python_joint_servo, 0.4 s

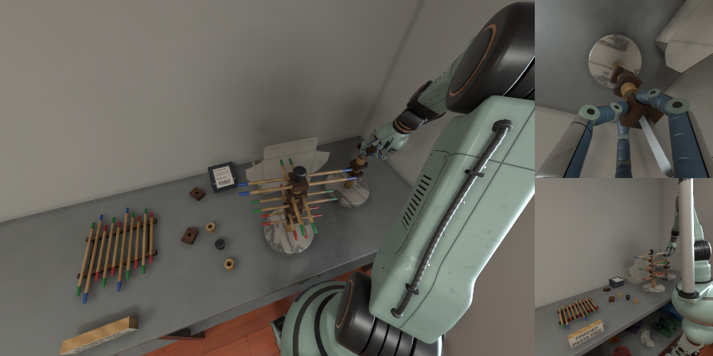R joints 50 24 100 21 45 -64, 388 -381 263, 27 -1 -96, 96 0 27, 23, tips 0 -1 144, 26 12 146, -24 13 146. Torso joints 319. Base. Head -22 50. Camera 39 182 766, 59 -24 -77, -38 -93 0
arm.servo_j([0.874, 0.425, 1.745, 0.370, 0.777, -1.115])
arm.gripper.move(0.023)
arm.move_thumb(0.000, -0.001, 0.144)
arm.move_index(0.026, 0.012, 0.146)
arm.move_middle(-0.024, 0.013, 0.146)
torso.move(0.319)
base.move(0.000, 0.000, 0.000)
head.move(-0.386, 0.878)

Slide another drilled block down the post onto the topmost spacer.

arm.servo_j([0.872, 0.476, 1.776, 0.402, 0.700, -1.156])
arm.gripper.move(0.008)
arm.move_thumb(0.000, 0.013, 0.134)
arm.move_index(-0.001, -0.001, 0.132)
arm.move_middle(0.001, -0.001, 0.132)
